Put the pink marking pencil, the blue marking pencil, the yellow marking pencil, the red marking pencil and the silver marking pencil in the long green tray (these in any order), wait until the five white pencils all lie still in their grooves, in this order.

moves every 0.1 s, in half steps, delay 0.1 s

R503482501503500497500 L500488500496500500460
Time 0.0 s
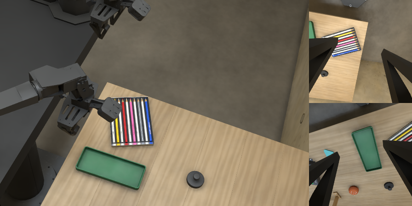C554 R480753412499600499533501594066 L497729478500600501534499594066

R501482497 L503496497497506497460
R498482488 L506512489495518493460
R494482472 L513536478494530490479
R488480453 L517564466492540486500
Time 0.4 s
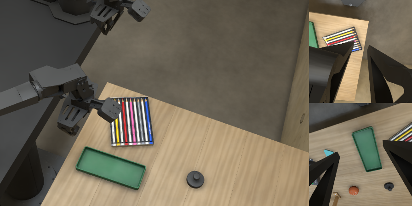C554 R479753411498600499533502594066 L497730478501600500539499592009

R482472432 L520584458490546485500
R476470417 L525594454490548485500
R471472404 L529598452488548485500
R466474395 L528600455488546485500
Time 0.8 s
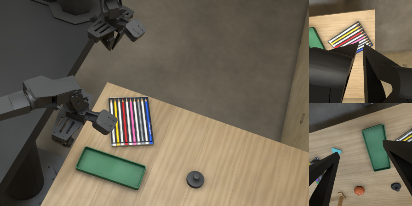C554 R476754401497600499533502594066 L501744471508600495561499579008

R462476392 L528602455486546486500
R461480393 L527602453485546489500
R462482403 L528602455483546489500
R466484412 L527602459481544490500
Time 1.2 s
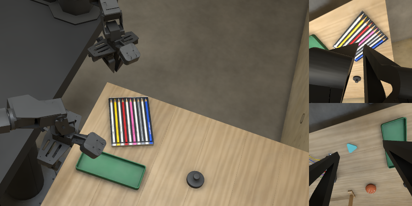C554 R470753384498600499533501594066 L504761464512598486580499560008

R475484430 L527604464482544492500
R483486451 L524606467482544492500
R490486469 L521598472483542494500
L517586476481540495500
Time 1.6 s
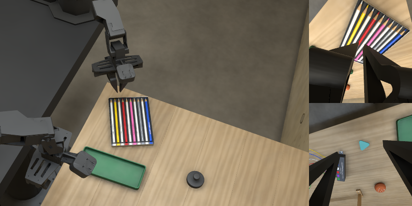C554 R466753373498600500533501594066 L508778459511596475593499536008

L514564482484530498500
L510544487489518498500
L508524493
L504508494
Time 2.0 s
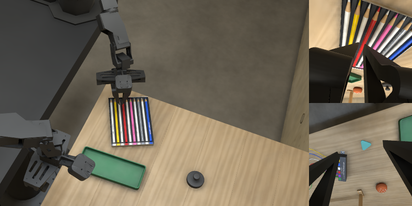C554 R466753372498600500533501594066 L510790456507594467598499520008

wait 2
L502492495
L495488487496502500500
L489484476494502502500
L481488467494504502500
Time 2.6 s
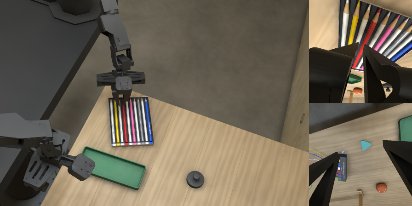C554 R466753372498600500533501594066 L510791456507594466598500520008

L477492464494506502500
L480500471
L487504484
hold
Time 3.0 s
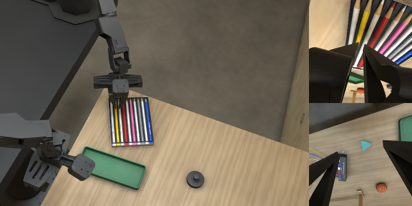C554 R466753372498600500533501594066 L506792453504594465598502517008

L502496493
hold
L500496496498500501500
L500494496
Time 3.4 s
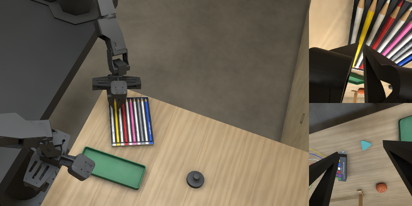C554 R466753372498600500533501594066 L506793452504593465599502517008

hold
L502492495
L502500495499500498500
L503508497
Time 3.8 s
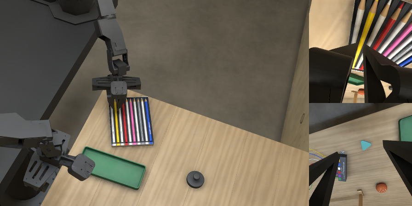C554 R466753372498600500533501594066 L505793453504594465599502517008

L502514495500500500500
L502516493500500500500
L500514494
L502506493
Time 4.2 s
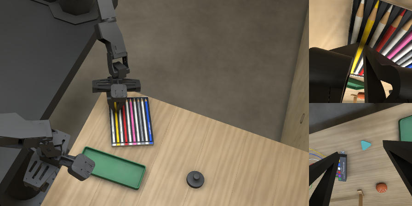C554 R466753372498600500533501594066 L505797453503594467599502517008

L501500491497500499500
L502500493497500499497
hold
L500500494500500500500
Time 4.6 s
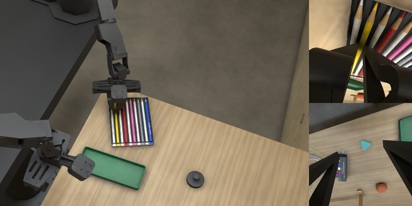C554 R466753372498600500533501594066 L506797453504594466598502517007

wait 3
L502464489492500497500
L503434475488498496500
L498422449489488500500
L492416419492474507500
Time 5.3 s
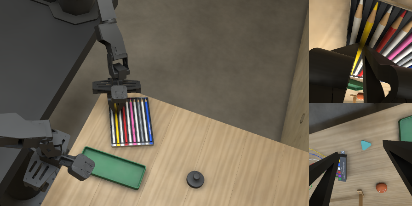C554 R466753372498600500533501594066 L506797453504594466598502518006

L485422390491456514500
L480440377490444519500
L480458371486434520500
L481464368482430520500
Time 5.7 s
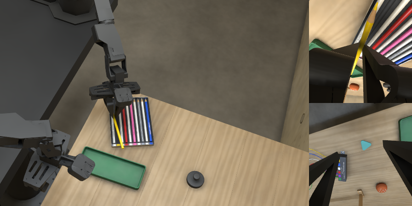C554 R466753372498600500533501594066 L504787439505593464591510539006

L479472364479428517500
L479478362476428516500
L478486365473430513500
L478490371472430511500
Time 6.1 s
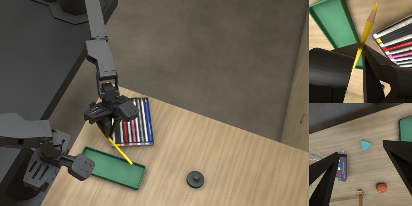C554 R466753372498600500533501594066 L501785419510591460564525572006

L481492389471434509500
L486494409474440506500
L492494436479458502500
L497494460484476498500
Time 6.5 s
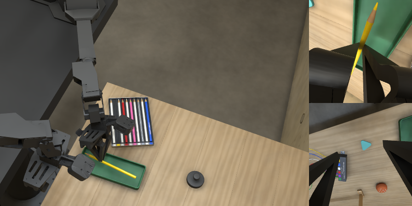C554 R466753372498600500533501594066 L498787402521586454529539587006

L502488478490490497500
hold
hold
L503476490
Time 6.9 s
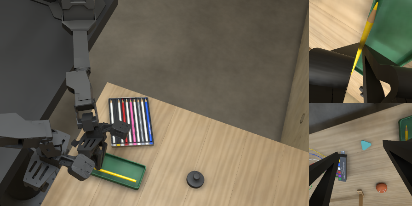C554 R466753372498600500533501594066 L497790398526584453520543588006

hold
hold
L501494497499500498500
L503510501502500499500
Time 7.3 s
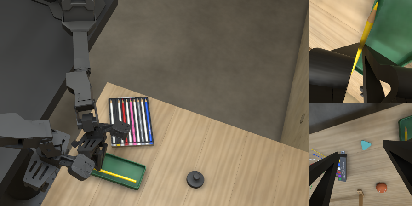C554 R466753372498600500533501594066 L497790398526584453520543588006

L501520502
L502518499
L501508497
L500502496497502499504
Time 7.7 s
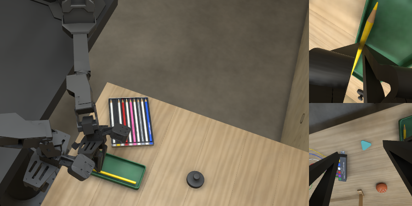C554 R466753372498600500533501594066 L497794398526585455520541589006

hold
hold
hold
hold
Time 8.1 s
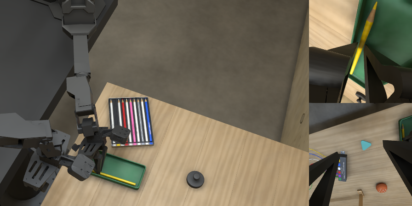C554 R466753372498600500533501594066 L497797399526586455520540589010

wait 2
L502448489490498495500
L505416490484500493500
L507400523491516493500
L512390564501536491500
L525390598508554488500
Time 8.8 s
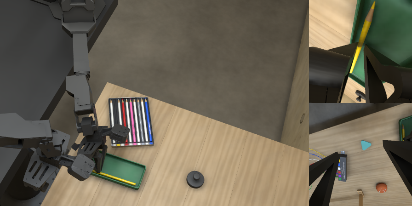C554 R466753372498600500533501594066 L497795400526585455522540589010

L541402617513562489500
L554422627512564487500
L555436631512566487500
L551450631511566483500
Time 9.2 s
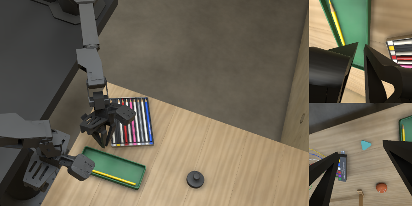C554 R466753372498600500533501594066 L501787418516589457555528579010

L545464626510566481500
L539476618507566480500
L536486604505566481500
L532494582503562480500
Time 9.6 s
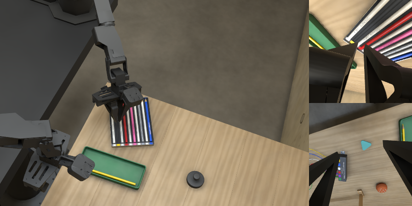C554 R466753372498600500533501594066 L508786440508592462584514552010

L526502561501554480500
L515514539501538487500
L506522521502522493500
L505514507
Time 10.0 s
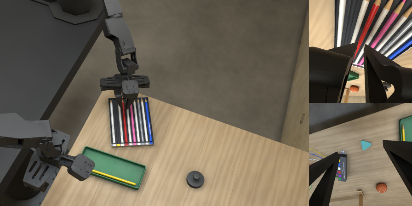C554 R466753372498600500533501594066 L512791452505594465598503522010

L503508501
hold
hold
L504500494
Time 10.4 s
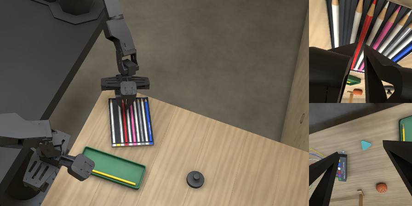C554 R466753372498600500533501594066 L512794454504594465598502518010

L503506490
L503512490498500501500
L503512490
L503508490
